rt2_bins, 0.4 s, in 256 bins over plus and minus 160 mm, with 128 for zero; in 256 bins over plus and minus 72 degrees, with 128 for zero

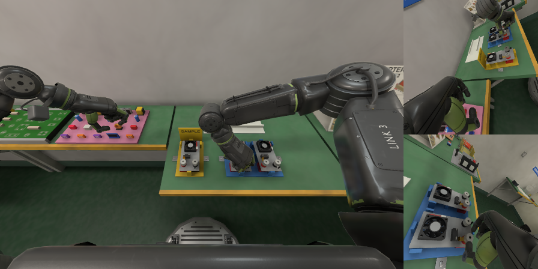R 335 -125 51, 1 0 -100, -44 -90 0, 12, tips 17 27 107, 17 66 108, 7 43 74, -10 40 66, -22 39 59. L 420 304 149, 0 0 -100, -57 82 0, 15, tips 17 -26 106, 17 -68 108, 6 -44 74, -10 -40 66, -21 -39 60. Base. Head 0 50. Camera 98 3 496, 64 0 -77, 0 -100 0

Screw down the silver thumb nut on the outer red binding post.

0 128 129 127 128 128 127 238 128 132 127 128 124 128 128 128 128 128 128 128 128 128 128 128 128 128 128 128 128 215 128 128 128 128 128 128 128 128 128 128 128 128 128 128 128 128 128 128 128 128
